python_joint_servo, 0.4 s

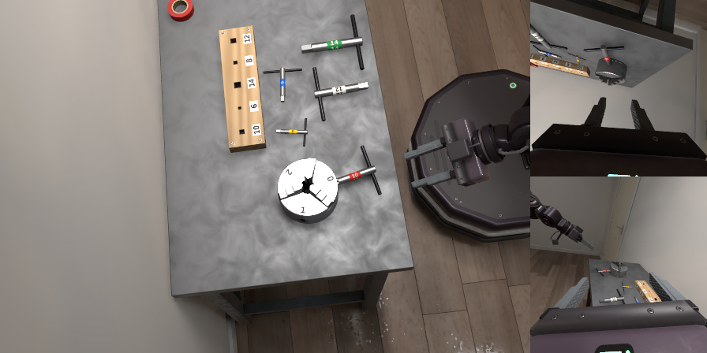R joints 51 68 -113 103 26 34 -149, 401 -122 249, 36 92 -16, 89 -29 35, 110. L joints -32 55 -35 113 40 -18 -131, 389 290 163, 87 2 -50, -10 99 -12, 44. Torso joints 931. Camera 587 680 1284, 7 -35 -94, -99 10 -11
right.servo_j([0.898, 1.181, -1.976, 1.798, 0.460, 0.586, -2.597])
right.gripper.move(0.110)
left.servo_j([-0.557, 0.956, -0.614, 1.971, 0.699, -0.311, -2.282])
left.gripper.move(0.044)
torso.move(0.931)

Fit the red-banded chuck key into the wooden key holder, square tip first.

left.servo_j([-0.343, 0.818, -0.606, 1.875, 0.322, -0.579, -2.110])
